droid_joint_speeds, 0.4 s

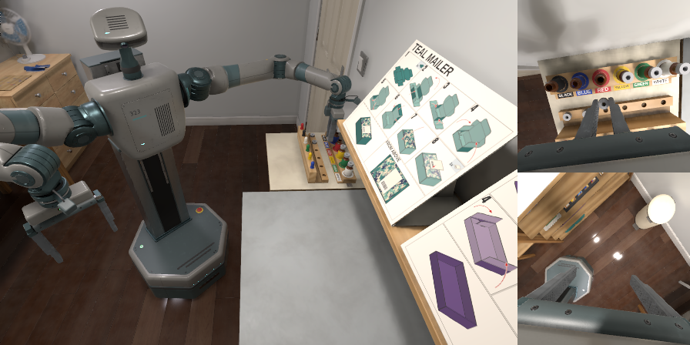R joints -25 120 31 127 -66 76 -132, 436 -372 235, 0 0 -100, 0 -100 0, 128. L joints 65 84 -62 88 88 -92 52, 482 672 98, 0 -1 -100, 75 -66 0, 24. Torso joints 648. Base. Camera 1061 -334 856, -55 51 -66, 68 73 0

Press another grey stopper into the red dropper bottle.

[0.01, 0.00, 0.00, 0.01, 0.00, 0.00, 0.00, 0.00, 0.22, -0.16, -0.11, -0.40, -0.08, -0.07, -0.25, 1.00, 0.000, 0.000, 0.000, 0.000]
